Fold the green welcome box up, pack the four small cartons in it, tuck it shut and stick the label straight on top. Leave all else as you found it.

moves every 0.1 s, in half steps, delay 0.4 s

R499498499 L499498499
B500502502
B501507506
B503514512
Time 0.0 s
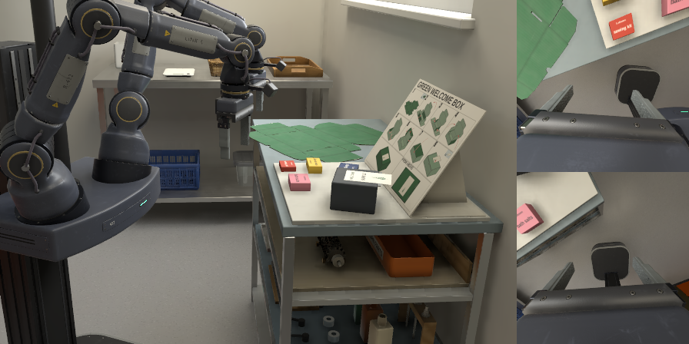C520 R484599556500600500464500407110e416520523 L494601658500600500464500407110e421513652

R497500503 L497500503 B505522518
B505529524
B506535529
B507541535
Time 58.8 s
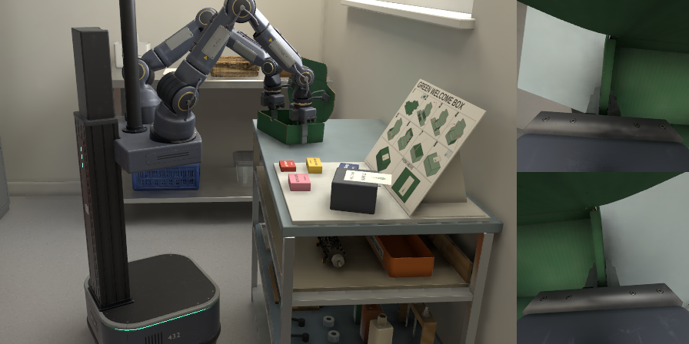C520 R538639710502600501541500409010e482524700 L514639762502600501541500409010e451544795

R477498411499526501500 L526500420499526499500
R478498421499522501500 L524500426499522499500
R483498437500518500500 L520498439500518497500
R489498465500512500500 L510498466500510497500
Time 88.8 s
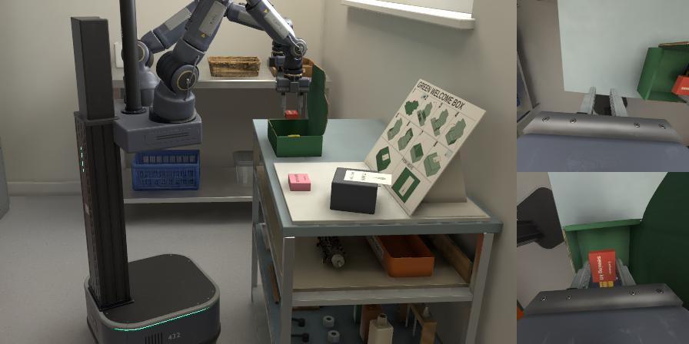C520 R528616717499600499600501509044e477503693 L520603767500600500510500400026e450526797

R499528499
R499560499
R499572501
R496568502
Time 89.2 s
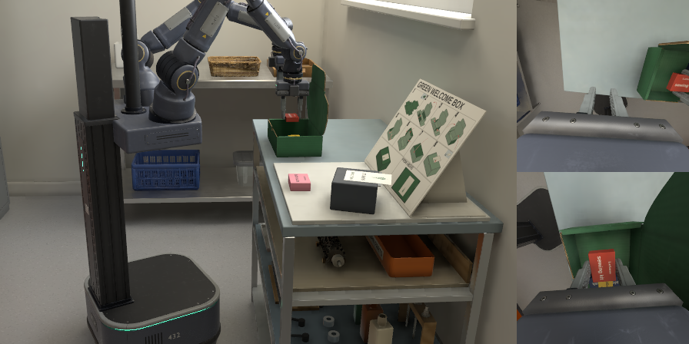C520 R528618717500600500600500509044e478504694 L520603767500600500510500400026e450526797

R496552502
R497538500
R497520500
hold
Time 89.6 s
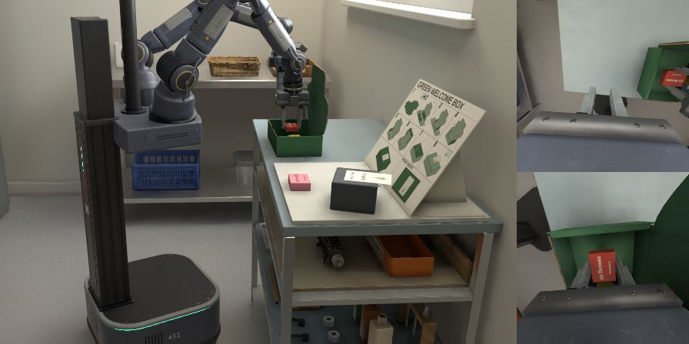C520 R529629717500600500600500509044e485508698 L520603767500600500510500400026e450526797

R497498500
hold
R499498501500500500513
hold
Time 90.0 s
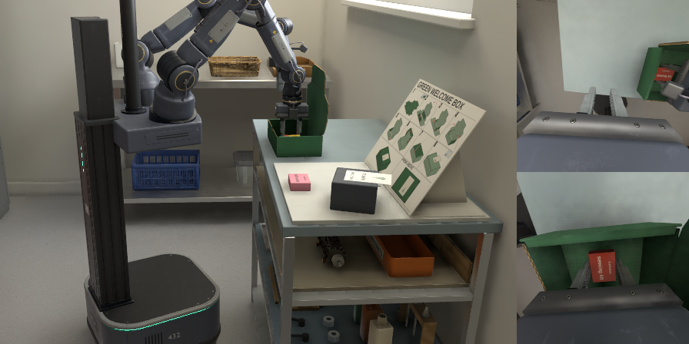C520 R528638717500600500600500509044e490513700 L520603767500600500510500400026e450526797

R497498500
hold
hold
hold
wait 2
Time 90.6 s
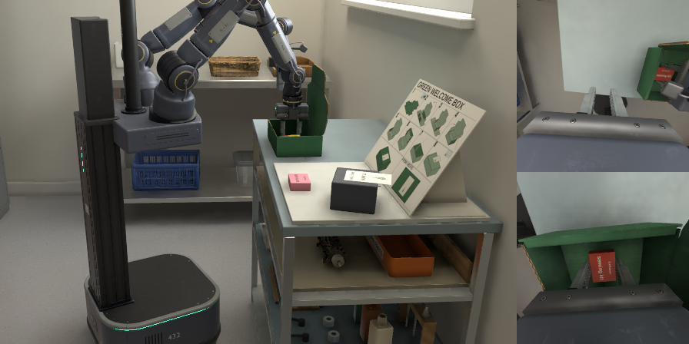C520 R528639717500600500600500509044e490513700 L520603767500600500510500400026e450526797

R497492500
R497460500
R497426500
R497412497499502499500
R495420487
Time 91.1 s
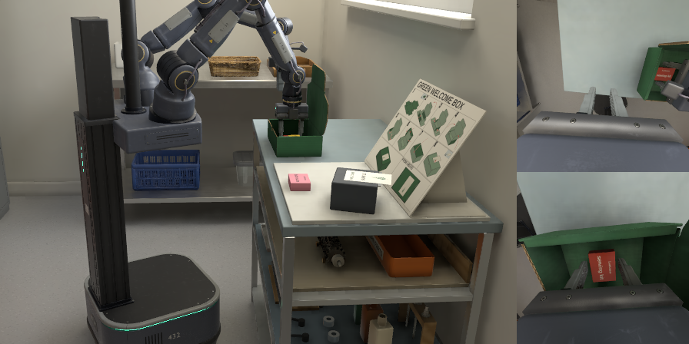C520 R528639717500600500600500509057e490513700 L520603767500600500510500400026e450526797

R493432455496502499500
R489444418492504500500
R489454390489506500500
R488464381492506500500
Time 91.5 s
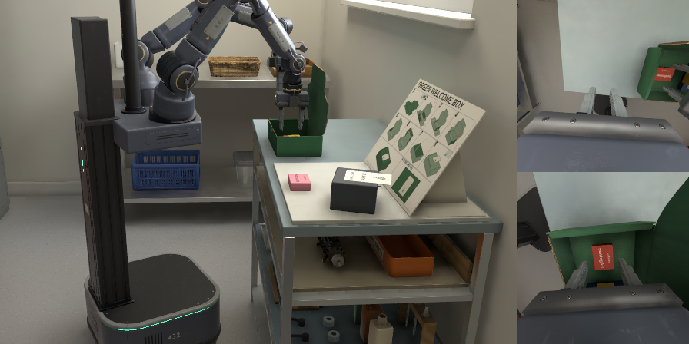C520 R528626717500600500600500509057e482506696 L520603767500600500510500400026e450526797

R490470377493504502500
R491474376494502503500
R491480376497502503500
R493484377497502503500
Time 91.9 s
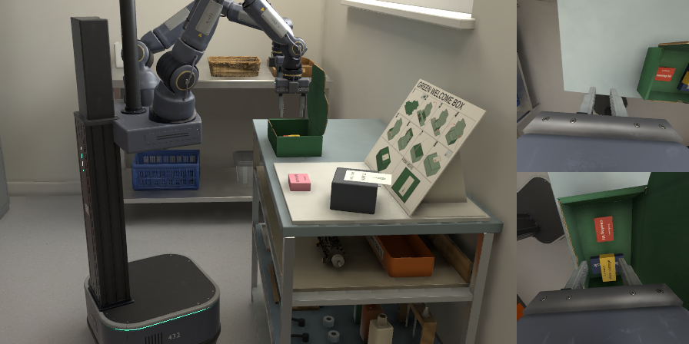C520 R527613701500600495600500506057e472500686 L520603767500600500510500400026e450526797

R495486374499502504500
R497490376500502503500e514508486
R497494376501502501500
R497498376501502501500
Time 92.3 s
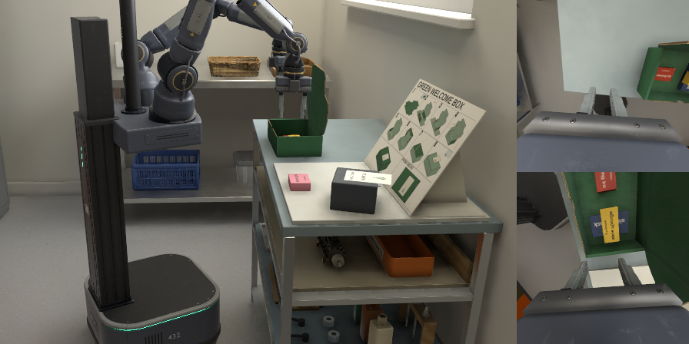C520 R525608674499600492600502504057e466498676 L520603767500600500510500400026e450526797

R497502373501500501500
R500506376503500500500
R501510380506500500500
R501516383506500497500
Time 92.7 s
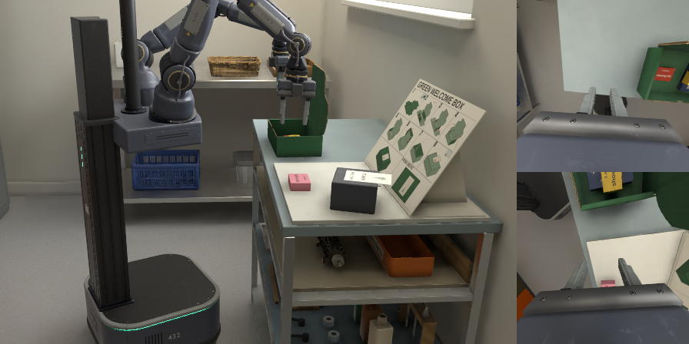C520 R525606646496600492600504502057e468500671 L520603767500600500510500400026e450526797

R502524400507500493500
R501532421505500491500
R500540459503500494500
R498542487501500496500
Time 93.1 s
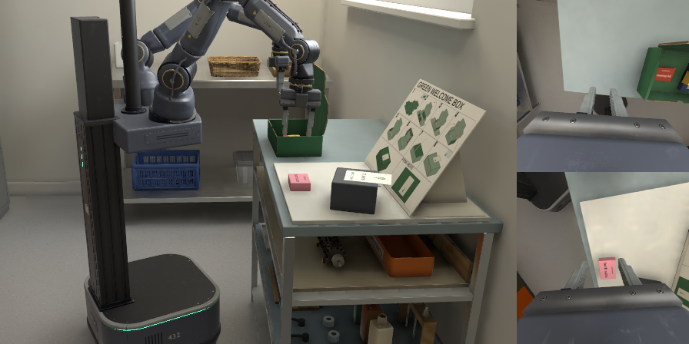C520 R526607618495600496600505502057e477508664 L520603767500600500510500400026e450526797

R499526501
R497508500
hold
hold
